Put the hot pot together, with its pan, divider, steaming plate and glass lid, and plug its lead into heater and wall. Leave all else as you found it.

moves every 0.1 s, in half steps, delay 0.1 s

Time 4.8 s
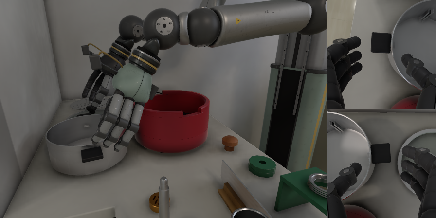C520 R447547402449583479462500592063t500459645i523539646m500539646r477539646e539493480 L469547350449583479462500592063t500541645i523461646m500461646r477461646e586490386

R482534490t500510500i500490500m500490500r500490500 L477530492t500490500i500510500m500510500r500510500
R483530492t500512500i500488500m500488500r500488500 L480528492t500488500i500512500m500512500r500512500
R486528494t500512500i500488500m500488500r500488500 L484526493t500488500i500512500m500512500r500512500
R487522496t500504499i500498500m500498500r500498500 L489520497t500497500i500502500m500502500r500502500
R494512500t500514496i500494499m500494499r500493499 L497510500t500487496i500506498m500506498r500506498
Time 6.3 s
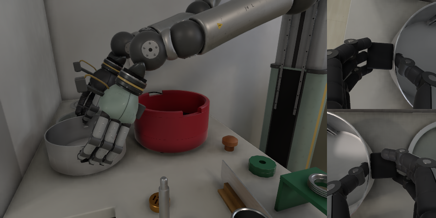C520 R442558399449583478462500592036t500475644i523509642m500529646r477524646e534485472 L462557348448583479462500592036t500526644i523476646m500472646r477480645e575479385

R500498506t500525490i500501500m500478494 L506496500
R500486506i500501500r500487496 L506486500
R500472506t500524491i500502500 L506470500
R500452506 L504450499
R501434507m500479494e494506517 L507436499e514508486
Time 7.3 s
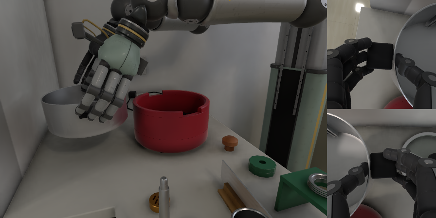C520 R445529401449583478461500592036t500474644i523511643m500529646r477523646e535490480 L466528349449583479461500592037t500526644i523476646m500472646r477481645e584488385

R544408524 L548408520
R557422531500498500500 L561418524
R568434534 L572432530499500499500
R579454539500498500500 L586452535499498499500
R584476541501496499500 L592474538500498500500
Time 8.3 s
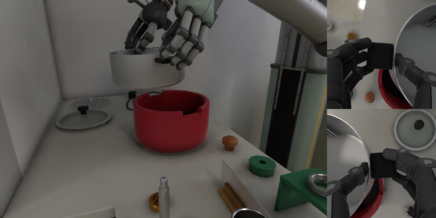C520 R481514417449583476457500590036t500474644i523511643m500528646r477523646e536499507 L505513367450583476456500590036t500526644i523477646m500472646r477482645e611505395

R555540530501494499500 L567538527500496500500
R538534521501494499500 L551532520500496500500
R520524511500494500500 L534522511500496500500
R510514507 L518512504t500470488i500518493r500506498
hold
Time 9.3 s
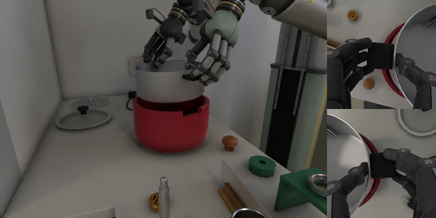C520 R492523422451583473452501588036t500474644i523512643m500528647r477523646e542503518 L518522373451583473452500588037t500527644i523477646m500473646r477482645e631508390

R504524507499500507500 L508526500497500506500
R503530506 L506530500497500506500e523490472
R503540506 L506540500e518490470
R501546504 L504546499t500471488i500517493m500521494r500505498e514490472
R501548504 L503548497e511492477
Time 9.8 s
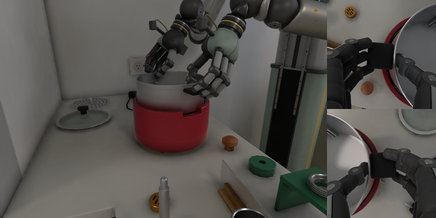C520 R493532422448581472452499588036t500474644i523512643m500528647r477523646e543502522 L519532373448581472451499587037t500527644i523477646m500473646r477482645e637506382

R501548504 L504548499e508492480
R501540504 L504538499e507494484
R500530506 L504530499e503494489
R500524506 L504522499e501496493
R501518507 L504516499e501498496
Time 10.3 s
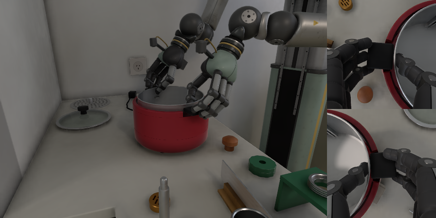C520 R493544422448581472452499588036t500474644i523512643m500528647r477523646e549505522 L519544373448581472451499587037t500527644i523477646m500473646r477482645e639503377

R500506506 Le501500499
R500502506501500501500 L504502499
Lt500470487i500518493
hold
Rt500519494m500483495r500491497 Lt500476492i500514495m500517496r500504499
R500500506t500506498m500494499r500497499 L503500497t500492498i500505499m500506499r500501500
R500498506t500499500m500501500r500501500 Lt500501500i500499500m500499500r500499500
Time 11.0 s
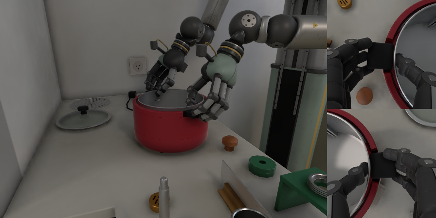C520 R493545422448581472452499588037t500474644i523512643m500528647r477523646e549505523 L519545373448581472451499587037t500527644i523477646m500473646r477482645e639503376

Ri500501500 L503498500
Ri500502500m500501500r500501500 L503498500i500498500m500499500r500499500
Rt500501500m500501500r500501500 Lt500500499i500498500m500499500r500498500
Rt500498500i500504500m500503500r500504500 Lt500502500i500496500m500497500r500496500
Rt500494500i500511502m500506500r500509500 Lt500506500i500492500m500494500r500488500
R501496504t500489500i500519503m500509500r500512500 L503496500t500510500i500490501m500492500r500481501
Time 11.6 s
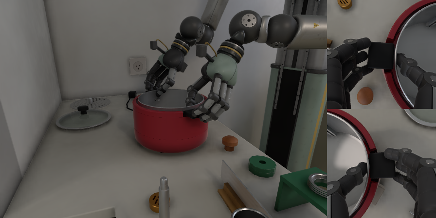C520 R493545422448581472452499588042t500470645i523514643m500530647r477525646e549505523 L519545373448581472451499587042t500530644i523475646m500470646r477480645e639503377

R506478506t500489500i500518503m500506500r500509500 L507480504501496499500t500510500m500495500r500484501
R504458513t500501500i500505502m500497500r500498500 L510462507501492499500t500505500i500495500r500492501
R480454534500502497500m500495500r500496500 L510458501501480496500t500501500i500497500
R455466557501506493500t500507501 L510466493504470493500t500498500i500502500m500502500r500502500
R436484567503508492500t500505500m500495500r500496500 L511476483504466493500t500494500i500506500m500505500r500505500
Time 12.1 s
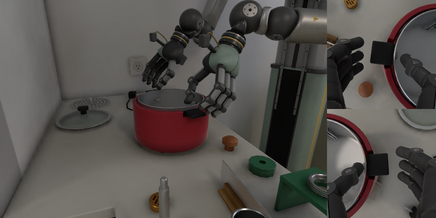C520 R491538426448581473453499588052t500464645i523529646m500534647r477532646e549504525 L521539373452582469445499583057t500539644i523465646m500464646r477463646e638503376

R425498569503510494500t500505500m500495500r500496500 L511484475504464493500t500491500i500510500m500509500r500508500
R421508571503510494500t500501500i500501500m500499500r500500501 L511492463504464493500t500489500i500512500m500511500r500511500
R418512571503510492500t500507499i500496500m500497500r500497500 L513498456506464492500t500489500i500510500m500512500r500512500
R418516571503510492500t500501500i500500501r500499500 L511504449506464492500t500490500i500505500m500505500r500510500
R421518568503510494500t500505499i500498500m500497499r500497499 L510510448503464492500t500496500i500504500m500505500r500504500
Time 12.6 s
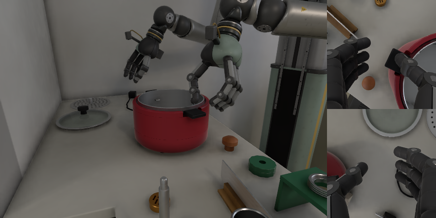C520 R471538445453586479460500592042t500470645i523527646m500529647r477529647e563509516 L524536364470586460420500560037t500529645i523476647m500475647r477474646e630501372

R418520571503510494500t500500501i500501500m500498500r500499500 L511514443503464492500t500496500i500502500r500503500
R418522568503510494500i500501500m500499500e460490472 L511520441504464493500r500501500
R418524565503508494500t500499500e448486479 L511522441504464493500t500491498i500505499m500505499r500505499
R421524565503508494500 L510524442504466493500t500499500i500501500m500501500r500501500
R421526565503510494500 L508524443504466493500t500496499i500503499m500503499r500502499
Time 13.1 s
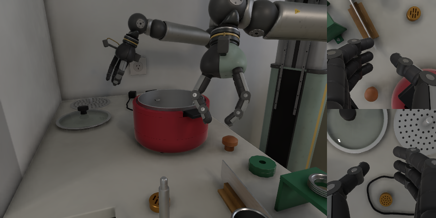C520 R449545463458589485468500595037t500472645i523526647m500527647r477527646e556507506 L527541348491590457405504530025t500522644i523480646m500480646r477480646e622500372

R422528564503510494500 L510526448504464493500t500502501i500498500m500499500r500499500
R421528562503508494500 L508526449504464493500
R427530557503508494500 L507524453504464493500i500498501r500499501
R444528543501506496500 L507522462504466493500r500499501
R463522528500504497500 L507520470504466493500
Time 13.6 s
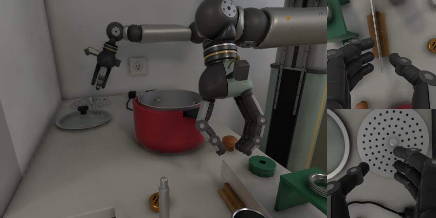C520 R425555481463592491476500597038t500471645i523526647m500527647r477527646e534498504 L529549333513592463401511494023t500521645i523480646m500481646r477481646e609497372

R484510513 L507514482504470493500
R497500506 L506508489503476494500
L503504494500486497500
hold
hold
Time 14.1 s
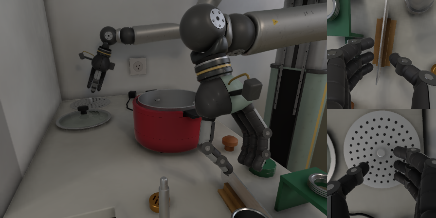C520 R421557484464593491477500597038t500471645i523526647m500527647r477527646e532496505 L531552329525592469405517474023t500521645i523480647m500481646r477480647e602494373

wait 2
R503496500 L503498500
L506496500
hold
L503498500
hold
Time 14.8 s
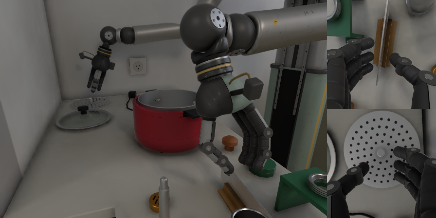C520 R422557484464593491477500597038t500471645i523526647m500527647r477527646e532496505 L531552329525592469405517474023t500521645i523480647m500481646r477480647e603494372

hold
L507516496t500499501i500502500m500500501r500502500e487496507
R503496500 L510532490t500496501i500505500m500504501r500505500e483498511
L511536489t500495500i500505500r500505500e487500513
R503498500 L510532490t500494500i500506500m500506500r500505500
L511530491t500494500i500506500m500506500r500505500
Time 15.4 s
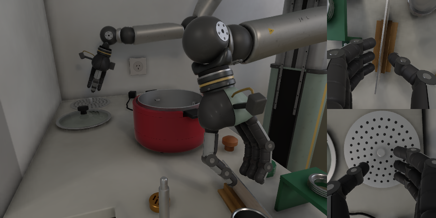C520 R422557484464593491477500597038t500471645i523526647m500527647r477527646e532496505 L532559326525592469405517474017t500518645i523484647m500483647r477484647e601494375

L511526491t500494500i500506500m500506500r500505500
L508516494t500494500i500506500m500506500r500505500
Lt500494500i500506500m500506500r500505500
Lt500494500i500506500m500506500r500505500
Lt500494500m500505500r500505500
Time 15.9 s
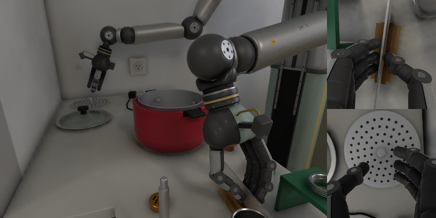C520 R422557484464593491477500597038t500471645i523526647m500527647r477527646e532496505 L534564325525592469405517474003t500511645i523491647m500491647r477490647e601494376

Lt500497498i500502499m500502499r500501499
Lt500494497i500503498m500503498r500502499
Lt500491495i500504497m500505497r500503498
Lr500504498
Lt500490496i500505498m500506498r500505498
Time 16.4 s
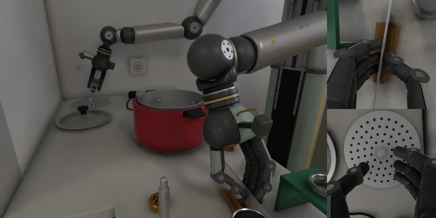C520 R422557484464593491477500597038t500471645i523526647m500527647r477527646e532496505 L534564325525592469405517474000t500509645i523494647m500493647r477492647e601494376

hold
hold
hold
L501496501
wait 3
L503484500
L501470501
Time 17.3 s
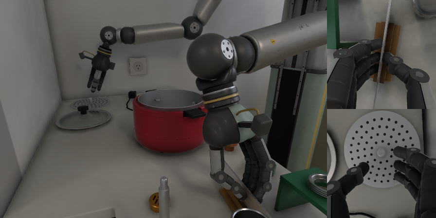C520 R422557484464593491477500597038t500471645i523526647m500527647r477527647e532496505 L534563325525592469405517474000t500509645i523494647m500493647r477492647e601494375

L501468501500504500500
L501468501500512500500
L501466504500522500500
L501462510500530500500
L499460516500534500500
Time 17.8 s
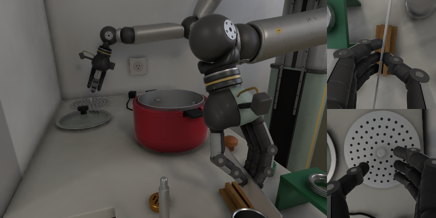C520 R422557484464593491477500597038t500471645i523526647m500527647r477527646e532496505 L533555326521592466402517485000t500509645i523494647m500493647r477492647e607495372

L496460521500536500500
L492460528500536500500
L490462535501536499500
L486462542503536500500
L483462548501536501500
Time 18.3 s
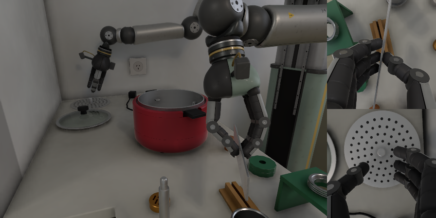C520 R422557484464593491477500597038t500471645i523526647m500527647r477527646e532496505 L531545332510592461403517516000t500509645i523494647m500493647r477492647e613497370

L482464555500536500500
L479464564500536500500
L473466572500534500500
L470468578500534500500
L468470583501534501500
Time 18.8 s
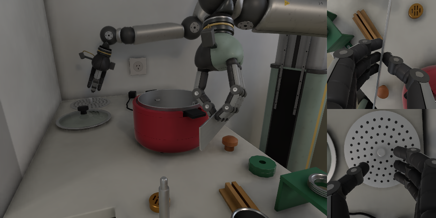C520 R422557484464593491477500597038t500471645i523526647m500527647r477527646e532496505 L524535351495592461416517551000t500509645i523494647m500493647r477492647e615498372

L468472589501532501500
L466474593500530500500
L465478592500528500500
L465482592500526500500
L466486591500524500500
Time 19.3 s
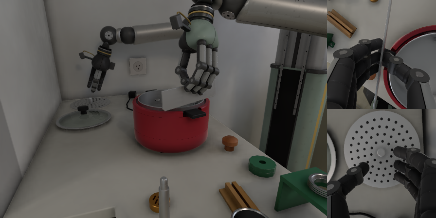C520 R422557484464593491477500597038t500471645i523526647m500527647r477527647e532496505 L515529373484592463432517571000t500509645i523494647m500493647r477492647e609499377

L466490588503522500500
L470496578503518500500
L479502561501512501500
L487506541500508500500
L494504520
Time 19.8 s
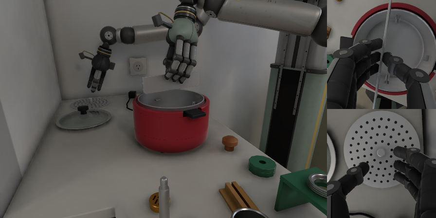C520 R422557484464593491477500597038t500471645i523526647m500527647r477527646e532496505 L505528396478592467447517583000t500509645i523494647m500493647r477492647e599498385

hold
L503498500501500501500
hold
L504500499
L506506497503498503500
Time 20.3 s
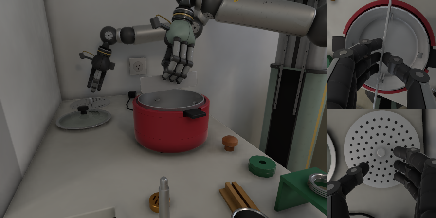C520 R422557484464593491477500597038t500471645i523526647m500527647r477527646e532496505 L505528398478592468448516584000t500509645i523494647m500493647r477492647e599498386

L507514496506496506500
L508524497507498507500
L507530499506498506500
L504534499
L501538499
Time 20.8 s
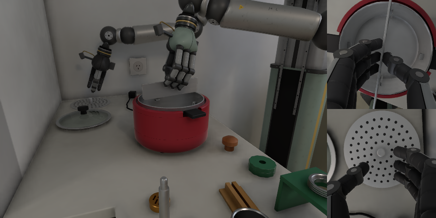C520 R422557484464593491477500597038t500471645i523526647m500527647r477527646e532496505 L505534397475592472445510583000t500509645i523494647m500493647r477492647e604501387

L503536500
L504530501
L503528500
L503530500
L503534500
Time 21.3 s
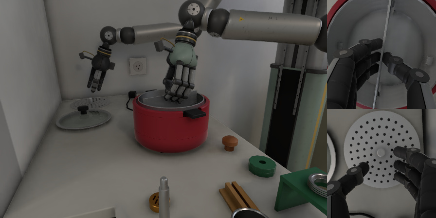C520 R422557484464593491477500597038t500471645i523526647m500527647r477527647e532496505 L505544397475592472445510583000t500509645i523494647m500493647r477492647e606502389

L503536500
L503528500
L503520500i500504499m500506497
hold
L504500499
